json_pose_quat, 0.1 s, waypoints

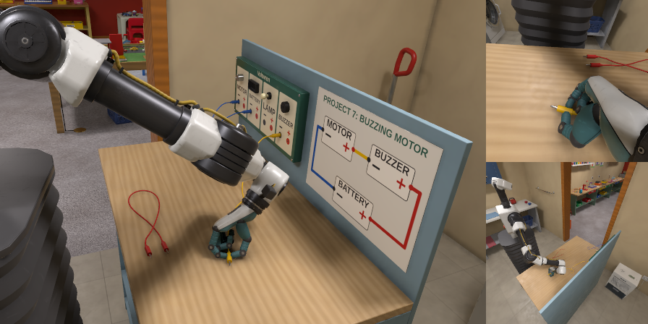R 93 -506 816, -49 8 -87, 17 99 0, 0, tips 18 35 106, 19 56 107, 7 44 66, -10 40 59, -21 40 54. Base. Camera -640 -351 1464, 87 -21 -45, -21 -98 5
{"arm": {"position": [0.093, -0.506, 0.816], "rotation": [0.258, -0.081, -0.963, -0.021], "gripper": 0.000, "thumb": [0.018, 0.035, 0.106], "index": [0.019, 0.056, 0.107], "middle": [0.007, 0.044, 0.066], "ring": [-0.010, 0.040, 0.059], "little": [-0.021, 0.040, 0.054]}, "base": [0.000, 0.000, 0.000]}

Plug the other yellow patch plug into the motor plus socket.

{"arm": {"position": [0.094, -0.507, 0.868], "rotation": [0.257, -0.081, -0.963, -0.020], "thumb": [0.019, 0.038, 0.105], "index": [0.020, 0.053, 0.106], "middle": [0.007, 0.045, 0.063], "ring": [-0.011, 0.043, 0.056], "little": [-0.021, 0.041, 0.051]}, "base": [0.000, 0.000, 0.001]}
